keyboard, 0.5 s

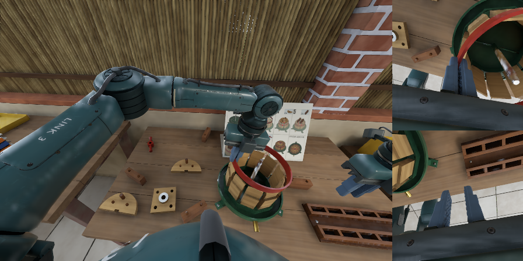R 402 343 160, 0 100 1, 99 0 -10, 22. L 126 348 273, -13 99 1, 99 13 -9, 2. Base. Camera 575, 0 64 77, 100 0 0

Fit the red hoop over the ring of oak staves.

L> f12 x2
